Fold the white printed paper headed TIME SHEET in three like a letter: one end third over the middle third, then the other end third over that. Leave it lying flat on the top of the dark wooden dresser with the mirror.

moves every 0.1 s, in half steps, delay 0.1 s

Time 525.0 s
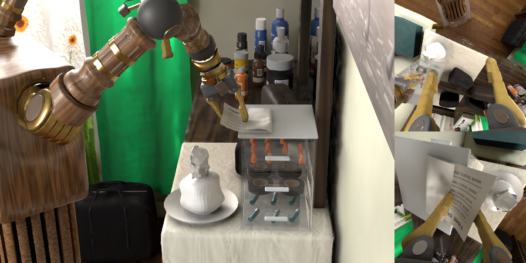C525 R520671636523597496403523512029e477589570 L468638678500600500445500583100e389570680

R520492494509500566500
R529496493507500548500
R532502492
R533506490502498508500
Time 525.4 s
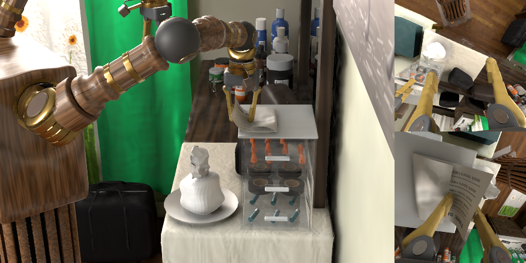C525 R525670635493600501401493512028e484598570 L468638678500600500445500583100e389570680

R530510491501500496500
R524514492499500490500
R516514494498500489500
hold
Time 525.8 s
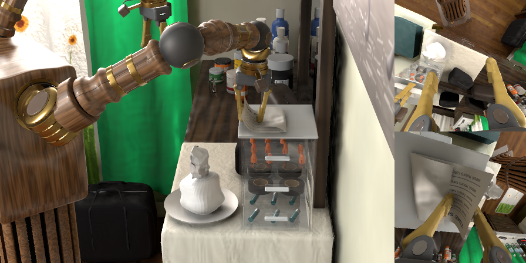C525 R529670635496600501401496512028e484599571 L468638678500600500445500583100e389570680

R502512494
hold
hold
R497510493
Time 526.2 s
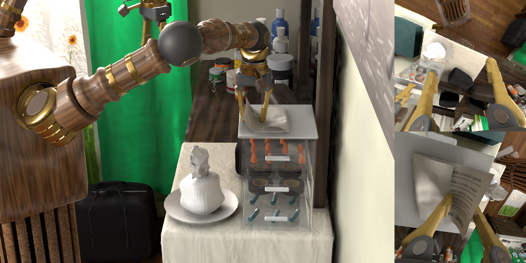C525 R530670635499600501401499511028e484598571 L468638678500600500445500583100e389570680

R497508493
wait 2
R497508493499500502490
R499508494499500502490
R499508494499500502490
R496506495499500502491
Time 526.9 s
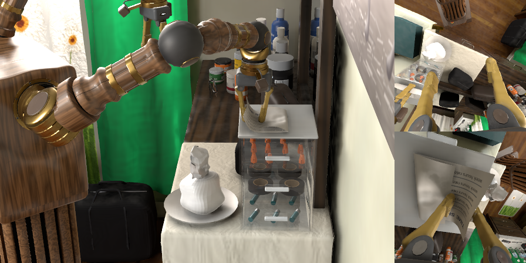C525 R531670635499600501401499511018e484598571 L468638678500600500445500583100e389570680

R493506496499500502491
R493504496499500502495
hold
hold
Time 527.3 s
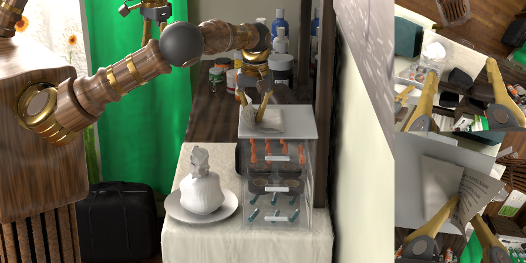C525 R530671635498600500401498511001e484598571 L468638678500600500445500583100e389570680

hold
hold
hold
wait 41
R499502494500518500500
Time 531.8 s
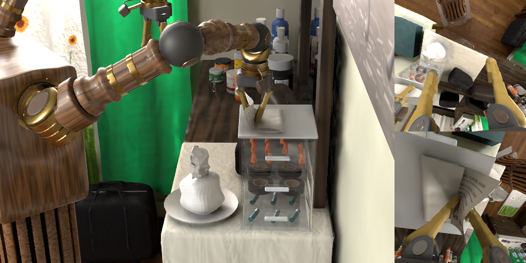C525 R530671635498600500401498511001e484598571 L468638678500600500445500583100e389570680

R502500494500536500500
R507500493498562499500
R510498492499582497500e508514546
R513496492498598496500e509514549
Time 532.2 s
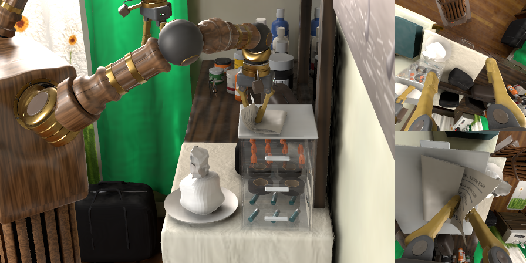C525 R532671634499600500408499539001e483597573 L468638678500600500445500583100e389570680

R514496493499606497500
R516496494499608497500
R516496494499608497500
R519496493498610499500
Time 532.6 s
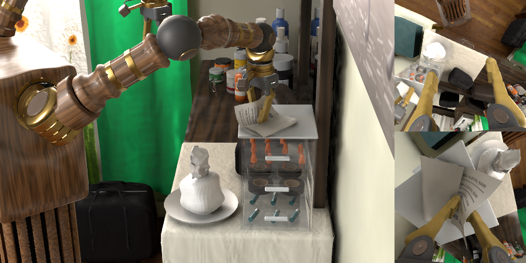C525 R535670634500600500447500585001e482595575 L468638678500600500445500583100e389569680

R519496493503610499500
R520496499517604499500e513526528
R521496502535596497500
R521496504555578493500
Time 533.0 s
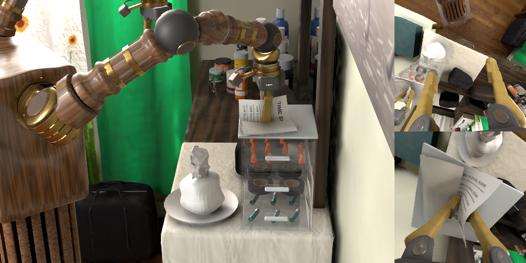C525 R539670634502600508505492600001e481594576 L468638678500600500445500583100e389570680

R519494503570560488500
R512494503580536483500
R504494501586516478500
R498496499588504472500
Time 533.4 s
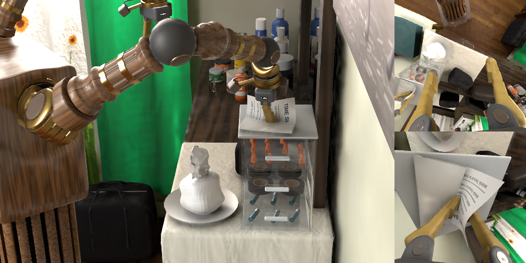C525 R542669635518584552527445579001e480596555 L468638678500600500445500583100e389570680

R495494497586500471500
R493494496578500472500
R494496494566500476500
R496498492548500481500
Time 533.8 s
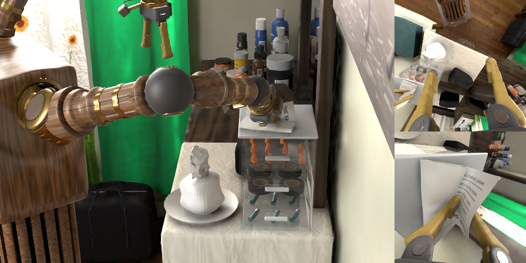C525 R542668636527553580518415550002e479616532 L468638678500600500445500583100e389570680

R496498488533500486500
R498500489518500490500
R496502492505500496500
R493504496485500505500
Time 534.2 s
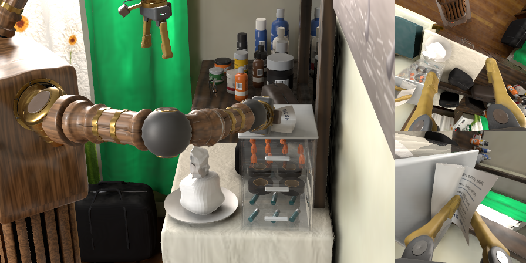C525 R542668635530539587513408537002e478628525 L468638678500600500445500583100e389570680

R492506497463498512500
R494510498439498520500e532376612
R497512498421500525500e531360650
R499512494410508532500e526362687
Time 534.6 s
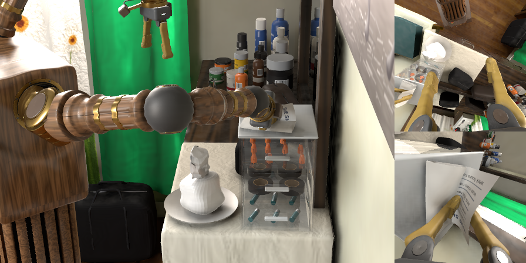C525 R542669636523567570522426563002e479611536 L468638678500600500445500583100e389570680

R498510492408520535500e518384708
R499508490415542538500
R498508492430566538500
R498506492447594537500
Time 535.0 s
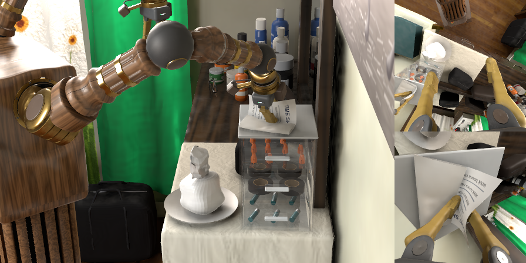C525 R543670635517593533547462580001e478591564 L468638678500600500445500583100e389569680

R497504491462616532500
R495504489475626527500e503522648
R494502491485626519500e506534621
R494502494493608510500
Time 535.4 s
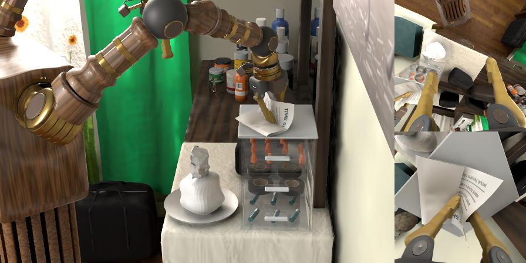C525 R543670633513599504596486526001e475587585 L468638678500600500445500583100e389570680

R494502494497584505500
R493502496499554502500
R492502497498532499500
R494502498498516499500
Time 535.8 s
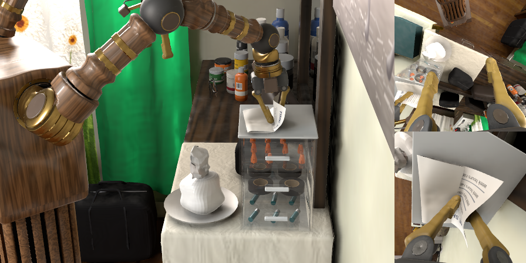C525 R543670633513599500599487495001e473586591 L468638678500600500445500583100e389570680

hold
R494502498
hold
hold
R501494498499498497540
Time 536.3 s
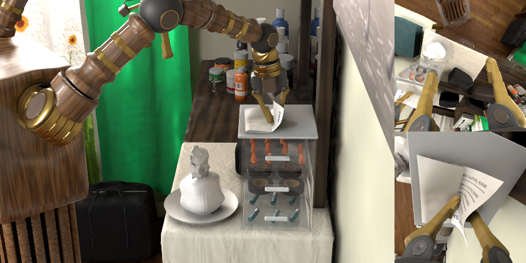C525 R543670633513599499599487492001e473586592 L468638678500600500445500583100e389570680

R511488498499498494540
R517490497499498494540
R514492497498498496535
R507488497499498502500
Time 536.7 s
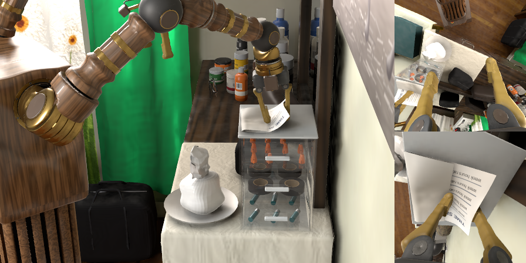C525 R546668633516599499598484492052e473586592 L468638678500600500445500583100e389570680

R499480497
R494470498500498507500
R489468498500498507500
R489476498500500507500
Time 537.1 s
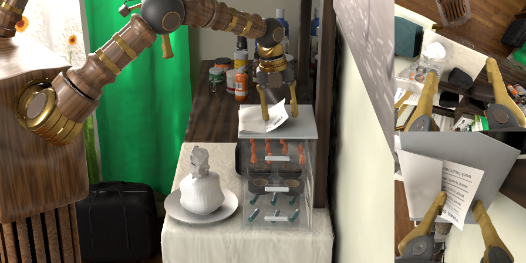C525 R547665633513599499599487493056e474587592 L468638678500600500445500583100e389570680

hold
hold
hold
hold
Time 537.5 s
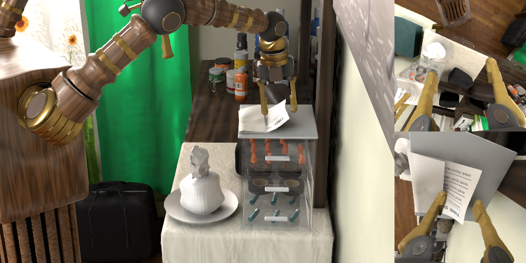C525 R546663633511599499599489493056e474587592 L468638678500600500445500583100e389570680

R482504495501496503540
R467510495500494507540
R460518495501492510540
R463526495501494510527
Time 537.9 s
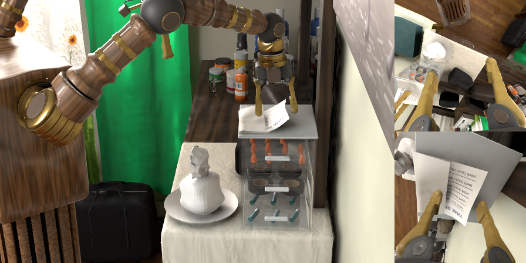C525 R542666632507600500600493496100e473586591 L468638678500600500445500583100e389570680

R474530495
R485530497
R492522497
hold
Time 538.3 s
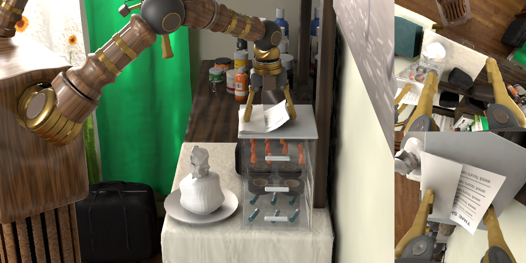C525 R540670632504600500600496497100e474587591 L468638678500600500445500583100e389570680

hold
hold
hold
hold
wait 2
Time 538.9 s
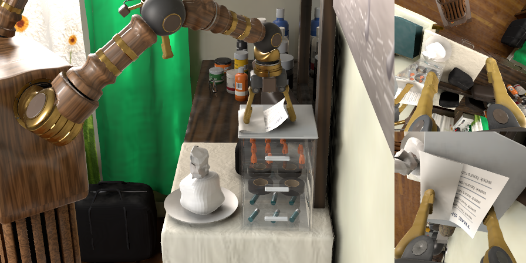C525 R540670632504600500600496497100e474587591 L468638678500600500445500583100e389570680

R495500497499500497472
R495498497
R495496497498500484500e508516520
R495494497499500473500
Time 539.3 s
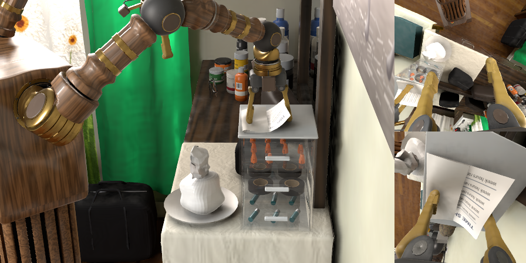C525 R540669632507600500600493497072e474586590 L468638678500600500445500583100e389570680

R492492497498500460500
R489490498499500454500
R487494498499500451500
R487498498498500456500
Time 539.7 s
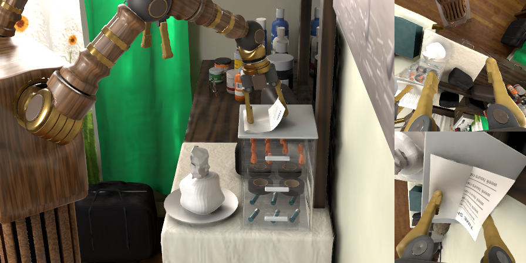C525 R539667633528596500596472497071e464577592 L468638678500600500445500583100e389570680

R488504497499500468500
hold
hold
hold
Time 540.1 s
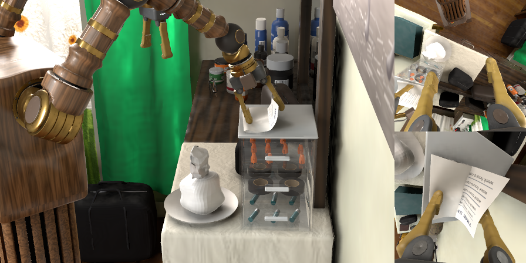C525 R538666633540591500591460497071e457574596 L468638678500600500445500583100e389570680

hold
hold
R498514496498500499490
R498514496498500499490
R498512496499500497490
